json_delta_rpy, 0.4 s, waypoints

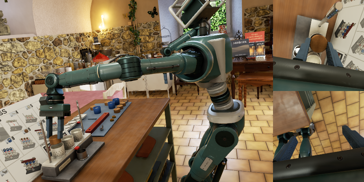R 349 -329 982, 0 0 -100, 0 -100 0, 110. L 492 644 1006, -3 33 -94, 99 12 1, 39. Base. Camera -178 1201 1341, 45 -86 -25, -89 -43 -13

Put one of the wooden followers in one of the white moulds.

{"left": {"position": {"x": -0.6, "y": -0.3, "z": -16.2}, "grip": 0.30}, "base": {"forward": -0.1, "left": 0.0, "turn_left": 0.0}}
